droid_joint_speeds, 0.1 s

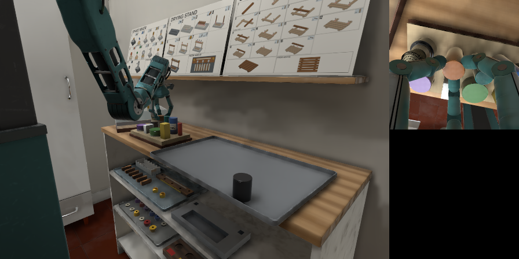R joints -15 19 107 26 -88 142, 510 168 93, 13 3 -99, -51 -86 -10, 25, tips 0 -21 150, 17 10 151, -18 11 151. Torso joints 714. Camera -217 -525 287, 79 55 -25, 57 -82 -1

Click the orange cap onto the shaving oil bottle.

[0.00, 0.00, -0.02, 0.00, 0.02, -0.01, 0.93, 0.000, -0.065, 0.044, 0.071, 0.041, 0.065, -0.070, 0.045, 0.070, 0.001]
